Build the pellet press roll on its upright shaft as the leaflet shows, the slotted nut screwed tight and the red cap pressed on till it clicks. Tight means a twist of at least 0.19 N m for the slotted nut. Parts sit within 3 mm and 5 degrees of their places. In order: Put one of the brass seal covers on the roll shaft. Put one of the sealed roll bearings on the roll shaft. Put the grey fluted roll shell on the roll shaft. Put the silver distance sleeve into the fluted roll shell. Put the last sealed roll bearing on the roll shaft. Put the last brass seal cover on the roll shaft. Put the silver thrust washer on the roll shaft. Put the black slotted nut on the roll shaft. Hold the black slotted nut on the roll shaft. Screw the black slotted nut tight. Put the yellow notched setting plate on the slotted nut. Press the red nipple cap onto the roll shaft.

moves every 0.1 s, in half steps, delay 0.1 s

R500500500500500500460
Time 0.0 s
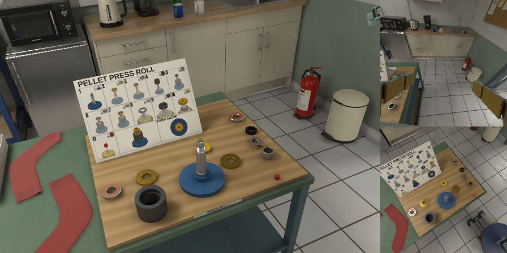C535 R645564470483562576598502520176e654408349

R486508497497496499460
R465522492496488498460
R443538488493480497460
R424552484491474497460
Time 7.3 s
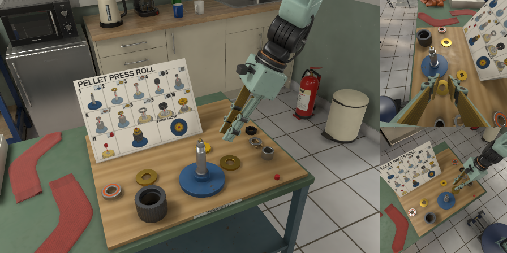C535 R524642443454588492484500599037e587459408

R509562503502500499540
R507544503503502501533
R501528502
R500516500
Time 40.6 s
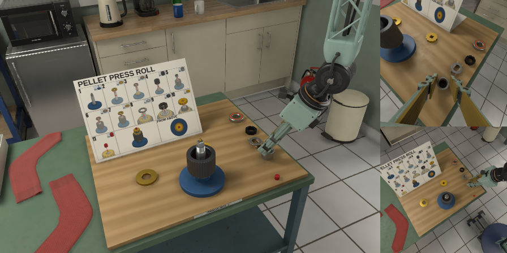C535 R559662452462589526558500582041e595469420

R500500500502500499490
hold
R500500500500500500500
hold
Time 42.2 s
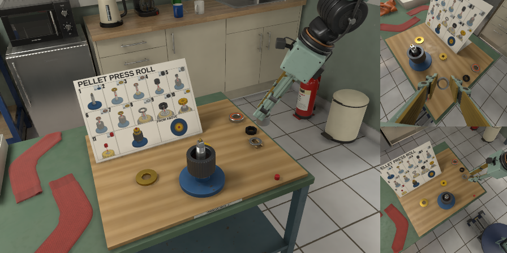C535 R549620447458589518540500592041e604437392

R412452461498482501500
R404472459499482503500
R402486456499482503500
R402494456499482503500
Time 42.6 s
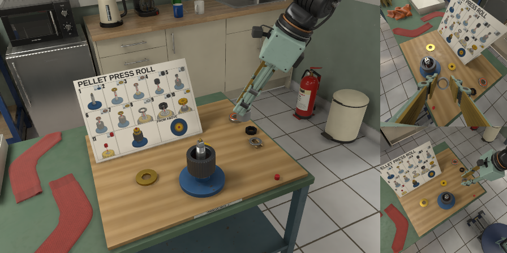C535 R531611439457589513528499596041e598432381

R402498456499482503500
R405498456499482503500
R407500460501484504500
R423508466499488503500
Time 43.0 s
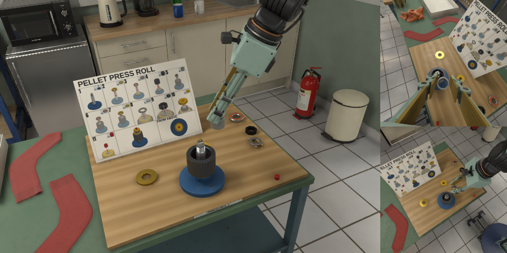C535 R511611430456590508516499599041e587434377

R441520475498492504500
R467526487498494504500
R488524496
R500514500
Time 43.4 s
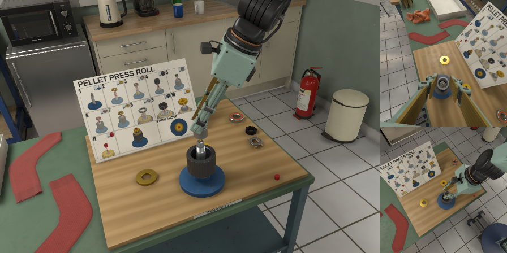C535 R500616425455589505510500599041e578438376

R503508501
hold
hold
hold
R499512503
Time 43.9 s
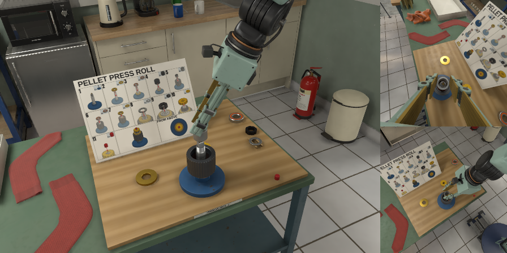C535 R500617425454589505510500599041e577439378

R501524504
R499540506
R499546503
R500544500
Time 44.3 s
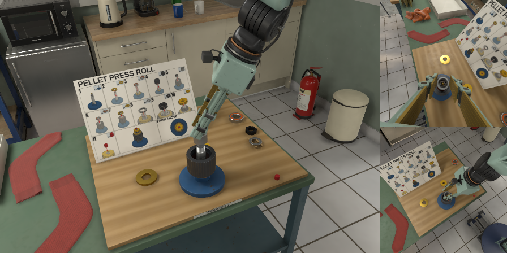C535 R500622426455589504510500599041e575442381

R500536500
R502526499
R500522500
R502528499
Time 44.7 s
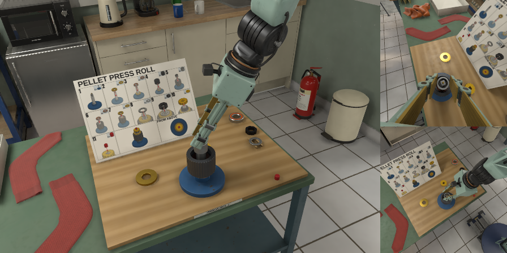C535 R500630426454589504510500599041e572448385

R502536499
R500534500
R500524500500500500523
R502512499
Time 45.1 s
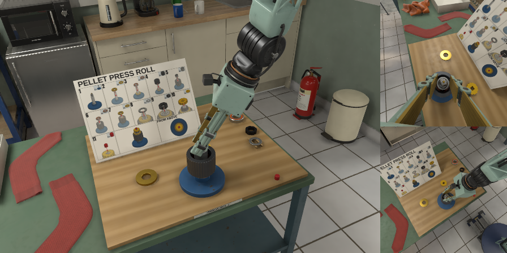C535 R500637426454589504510500599041e569453388

hold
R500500500
hold
hold
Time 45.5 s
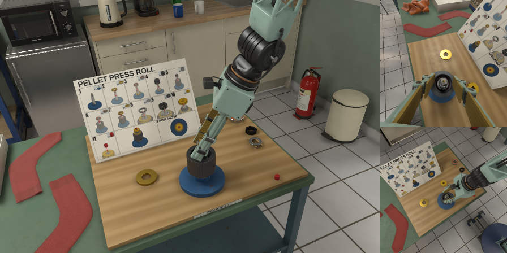C535 R500638426454589504510500599064e568454389

hold
hold
R500474500
R502446503500502500524
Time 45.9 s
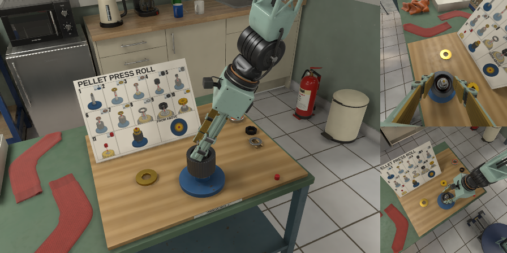C535 R500638426454589504510500599064e568454389

R510422518500508500500
R517422539501512502500
R530450569501516502500
R543484591501516502500
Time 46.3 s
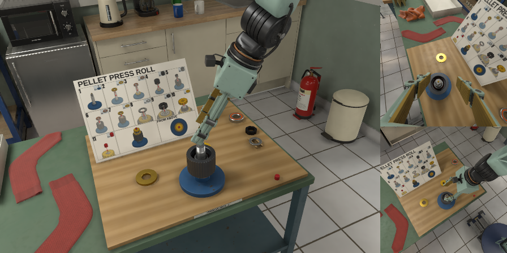C535 R503623431454588508517500599088e575444383

R544510606499516503500
R546516606499516503500
R547516604501516502500
R546520606503516501500
